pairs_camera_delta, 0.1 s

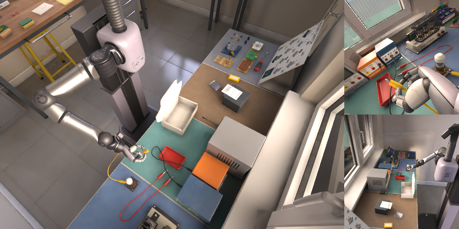R -127 184 948, 88 -12 45, 22 96 -17, 2, tips 15 28 90, 16 47 92, 5 37 53, -8 36 47. Base. Camera 1003, -4 -51 -86

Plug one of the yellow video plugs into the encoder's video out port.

position x=+44 y=-12 z=+5 rotation rx=+11.8 ry=-0.5 rz=+3.7 grip=-2 thumb thumb_x=+1 thumb_y=+6 thumb_z=-2 index index_x=+1 index_y=-6 index_z=-3 middle middle_x=+0 middle_y=+0 middle_z=+0 ring ring_x=+0 ring_y=-1 ring_z=+1 | base forward=+0 left=+0 turn_left=+0.0
